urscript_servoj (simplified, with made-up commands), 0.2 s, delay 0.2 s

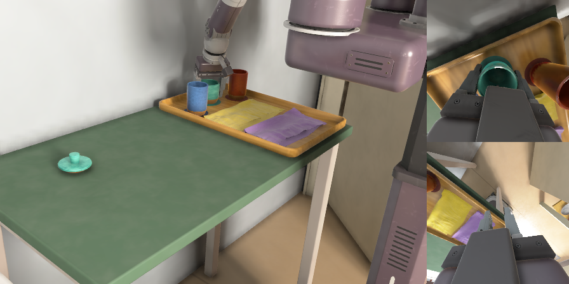R joints 37 10 57 95 1 17 -1, 304 -373 171, 1 0 -100, -60 -80 0, 30. L joints -33 91 2 40 0 29 0, 565 -137 33, 24 -16 -96, -54 -84 0, 69. Torso joints 835. Base. Camera -287 925 480, 55 -72 -41, -77 -63 6
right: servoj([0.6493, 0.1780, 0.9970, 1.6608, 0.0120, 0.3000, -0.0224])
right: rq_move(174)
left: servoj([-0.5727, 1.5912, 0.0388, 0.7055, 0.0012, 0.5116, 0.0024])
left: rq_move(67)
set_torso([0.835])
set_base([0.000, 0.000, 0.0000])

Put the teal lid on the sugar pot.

left: servoj([-0.5724, 1.5744, 0.0469, 0.7227, 0.0009, 0.5045, 0.0022])
left: rq_move(15)
